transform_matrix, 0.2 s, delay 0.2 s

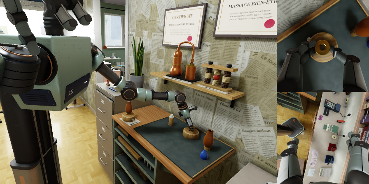R 249 -366 1497, 42 10 -90, 78 -54 30, 126, tips 0 -75 146, 12 74 147, -12 74 147. L 709 361 941, 45 0 -89, 1 -100 0, 32, tips 0 25 145, 12 -25 147, -12 -24 146. Base. Camera 396 -608 1497, -5 95 -32, 100 6 4
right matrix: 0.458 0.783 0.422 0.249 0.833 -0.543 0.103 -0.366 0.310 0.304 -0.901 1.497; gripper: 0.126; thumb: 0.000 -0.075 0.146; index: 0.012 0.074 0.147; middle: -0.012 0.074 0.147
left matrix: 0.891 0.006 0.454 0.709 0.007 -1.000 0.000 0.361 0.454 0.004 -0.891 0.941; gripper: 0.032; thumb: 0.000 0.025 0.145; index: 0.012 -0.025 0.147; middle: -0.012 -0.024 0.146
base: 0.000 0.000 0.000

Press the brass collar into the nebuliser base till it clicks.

right matrix: 0.458 0.782 0.423 0.249 0.833 -0.543 0.103 -0.366 0.310 0.305 -0.900 1.497
left matrix: 0.891 0.006 0.455 0.710 0.007 -1.000 0.000 0.360 0.455 0.004 -0.891 0.936; gripper: 0.034; thumb: 0.000 0.027 0.145; index: 0.012 -0.026 0.147; middle: -0.012 -0.026 0.147
